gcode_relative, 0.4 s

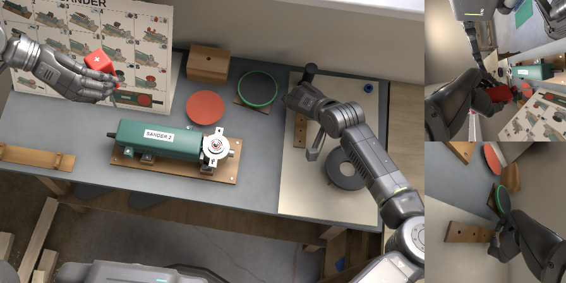R 635 -244 17, 39 -18 -90, 41 91 0, 8, tips 18 30 106, 18 63 108, 6 43 74, -10 40 66, -22 39 59. L 496 207 283, 53 -49 -69, 69 72 2, 36, tips 15 -22 124, 23 -72 126, 4 -72 126, -12 -72 121, -27 -88 110. Base. Camera 72 -94 1143, 36 5 -93, 16 -99 0

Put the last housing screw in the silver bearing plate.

T1 G91 G1 X0.0 Y0.0 Z0.0 A0.0 B0.0 C0.0 S3.5
T1 M100 (thumb) -0.6 4.0 0.0
T1 M100 (index) 0.5 -3.8 0.0
T2 G91 G1 X0.0 Y0.0 Z0.0 A0.0 B0.0 C0.0 S20.5
